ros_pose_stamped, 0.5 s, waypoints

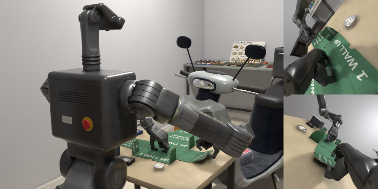R 477 -212 808, 1 44 -90, 0 90 44, 19, tips 17 23 107, 17 69 108, 6 44 74, -10 40 66, -21 39 59. L 449 9 777, 18 -1 -98, 0 100 -1, 13, tips 17 -26 105, 18 -65 105, 6 -44 72, -10 -40 64, -21 -39 58. Base. Camera -786 -795 1407, 79 58 -22, 58 -81 -4
right_pose: {position: {x: 0.4770, y: -0.2119, z: 0.8081}, orientation: {x: 0.001, y: 0.974, z: 0.225, w: 0.002}}
right_gripper: {position: 0.0186}
right_thumb: {thumb_x: 0.0173, thumb_y: 0.0230, thumb_z: 0.1068}
right_index: {index_x: 0.0171, index_y: 0.0695, index_z: 0.1076}
right_middle: {middle_x: 0.0061, middle_y: 0.0436, middle_z: 0.0745}
right_ring: {ring_x: -0.0099, ring_y: 0.0401, ring_z: 0.0663}
right_little: {little_x: -0.0209, little_y: 0.0395, little_z: 0.0592}
left_pose: {position: {x: 0.4493, y: 0.0092, z: 0.7775}, orientation: {x: 0.001, y: 0.996, z: -0.004, w: 0.089}}
left_gripper: {position: 0.0132}
left_thumb: {thumb_x: 0.0169, thumb_y: -0.0261, thumb_z: 0.1047}
left_index: {index_x: 0.0178, index_y: -0.0651, index_z: 0.1054}
left_middle: {middle_x: 0.0063, middle_y: -0.0435, middle_z: 0.0721}
left_ring: {ring_x: -0.0099, ring_y: -0.0404, ring_z: 0.0644}
left_little: {little_x: -0.0214, little_y: -0.0389, little_z: 0.0580}
base: {forward: 0.0000, left: 0.0000, turn_left: 0.000}

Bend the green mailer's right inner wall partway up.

right_pose: {position: {x: 0.4761, y: -0.1450, z: 0.8672}, orientation: {x: -0.003, y: 0.978, z: 0.210, w: 0.000}}
right_gripper: {position: 0.0168}
right_thumb: {thumb_x: 0.0163, thumb_y: 0.0245, thumb_z: 0.1058}
right_index: {index_x: 0.0169, index_y: 0.0688, index_z: 0.1079}
right_middle: {middle_x: 0.0069, middle_y: 0.0436, middle_z: 0.0744}
right_ring: {ring_x: -0.0107, ring_y: 0.0402, ring_z: 0.0661}
right_little: {little_x: -0.0214, little_y: 0.0394, little_z: 0.0589}
left_pose: {position: {x: 0.4477, y: 0.0104, z: 0.7703}, orientation: {x: 0.001, y: 0.996, z: -0.003, w: 0.086}}
left_gripper: {position: 0.0154}
left_thumb: {thumb_x: 0.0175, thumb_y: -0.0254, thumb_z: 0.1061}
left_index: {index_x: 0.0172, index_y: -0.0681, index_z: 0.1076}
left_middle: {middle_x: 0.0063, middle_y: -0.0435, middle_z: 0.0727}
left_ring: {ring_x: -0.0099, ring_y: -0.0405, ring_z: 0.0640}
left_little: {little_x: -0.0211, little_y: -0.0388, little_z: 0.0580}
base: {forward: 0.0000, left: 0.0002, turn_left: 0.001}
